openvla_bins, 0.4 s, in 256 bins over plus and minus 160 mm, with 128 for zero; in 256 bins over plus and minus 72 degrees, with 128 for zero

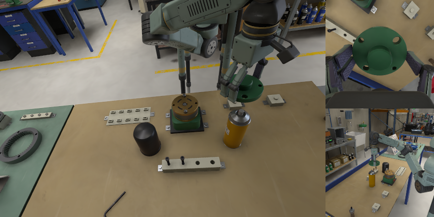R 220 -62 454, 15 65 75, 81 -51 28, 103. Base. Camera 600, -15 -65 -75

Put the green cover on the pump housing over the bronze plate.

59 112 177 127 123 123 191 128 128 128
